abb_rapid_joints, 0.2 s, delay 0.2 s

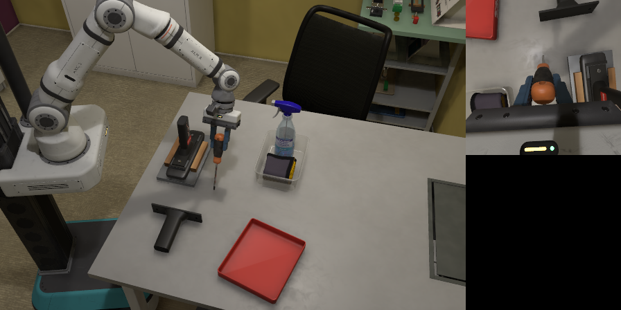R joints -3 35 102 -24 55 132, 565 -50 181, -14 -34 -93, -92 40 0, 32. Torso joints 508. Base. Camera 551 -1079 1199, 4 69 -72, 100 -7 -1
MoveAbsJ [-2.8,34.7,102.5,-24.1,55.1,132.3], vmax, fine, tool0;
g_MoveTo 31.6;
Set_torso [507.6];
Set_base [0.0,0.0,0.0];

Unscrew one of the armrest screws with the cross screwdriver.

MoveAbsJ [-5.8,31.4,98.9,-16.6,58.4,128.6], vmax, fine, tool0;
g_MoveTo 21.8;
